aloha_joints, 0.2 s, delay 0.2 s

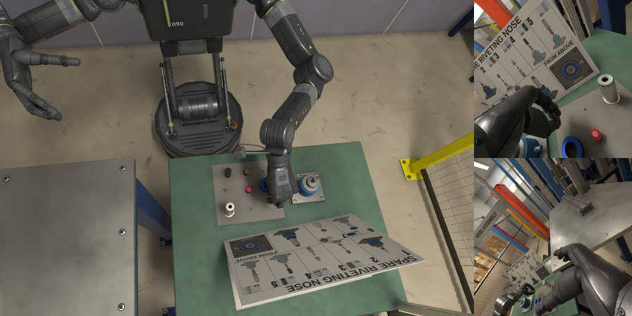R joints 39 71 14 122 -88 66 -85, 432 -286 386, 35 91 -24, 91 -39 -13, 96, tips 15 -12 123, 21 106 124, 4 106 125, -13 107 122, -28 104 102. L joints 74 27 -57 79 36 -80 46, 663 162 80, 8 1 -100, -99 -8 -8, 3, tips 16 -36 124, 24 -52 126, 6 -55 126, -9 -40 60, -21 -39 54. Torso joints 246. Base. Camera 825 -33 911, -33 13 -93, 17 98 7
[1.296, 0.464, -0.989, 1.383, 0.637, -1.388, 0.796, 0.03, 0.016, -0.036, 0.124, 0.024, -0.052, 0.126, 0.006, -0.055, 0.126, -0.009, -0.040, 0.060, -0.021, -0.039, 0.054, 0.677, 1.232, 0.244, 2.123, -1.541, 1.159, -1.480, 1.00, 0.015, -0.012, 0.123, 0.021, 0.106, 0.124, 0.004, 0.106, 0.125, -0.013, 0.107, 0.122, -0.028, 0.104, 0.102, 0.246, 0.000, 0.000, 0.000]

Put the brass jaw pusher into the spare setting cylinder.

[1.364, 0.641, -0.913, 1.456, 0.790, -1.447, 0.669, 0.00, 0.016, -0.045, 0.122, 0.023, -0.048, 0.124, 0.006, -0.051, 0.124, -0.010, -0.041, 0.057, -0.021, -0.040, 0.052, 0.675, 1.230, 0.246, 2.122, -1.542, 1.159, -1.481, 1.00, 0.015, -0.012, 0.123, 0.021, 0.106, 0.124, 0.004, 0.106, 0.125, -0.013, 0.107, 0.122, -0.028, 0.104, 0.102, 0.246, 0.000, 0.000, 0.000]
